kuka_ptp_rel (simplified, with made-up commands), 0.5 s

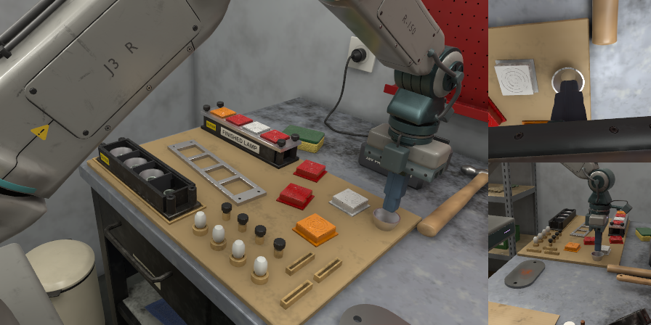R joints 10 44 3 79 -3 57 -8, 661 -90 60, 0 -1 -100, 3 -100 1, 0. Torso joints 541. Base. Camera 110 -321 415, 60 65 -48, 75 -66 5

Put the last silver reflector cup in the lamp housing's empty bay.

PTP_REL {A1 -0.15, A2 0.60, A3 -0.02, A4 0.10, A5 -0.03, A6 -0.68, A7 0.16}
GRIP(2.9)
